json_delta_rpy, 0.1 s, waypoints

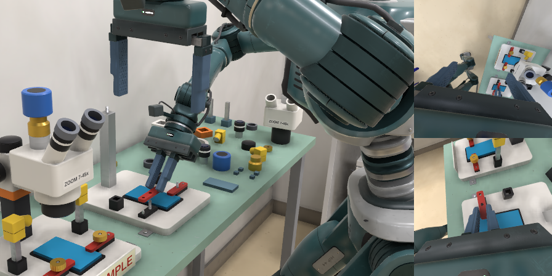R 410 30 56, 23 62 -75, 93 -36 -1, 16. L 329 366 351, 1 -1 -100, 94 -35 1, 110. Base. Camera 175 1018 541, 12 -93 -35, -99 -15 4

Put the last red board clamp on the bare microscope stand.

{"right": {"position": {"x": 0.1, "y": 0.2, "z": -13.7}, "rotation": {"roll": 0.1, "pitch": -0.1, "yaw": 0.0}, "grip": 0.00}, "left": {"position": {"x": 0.1, "y": 0.0, "z": 0.0}, "rotation": {"roll": 0.1, "pitch": -0.1, "yaw": -0.3}}, "base": {"forward": -0.3, "left": -0.1, "turn_left": 0.0}}
